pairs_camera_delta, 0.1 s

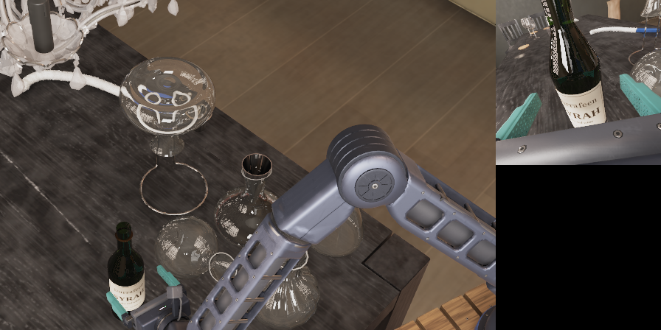R -230 250 1719, -59 -49 64, 81 -40 44, 110. Camera 1633, 8 -65 -75

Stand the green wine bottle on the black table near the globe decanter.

position x=+21 y=-5 z=-44 rotation rx=+0.0 ry=+0.1 rz=+0.1
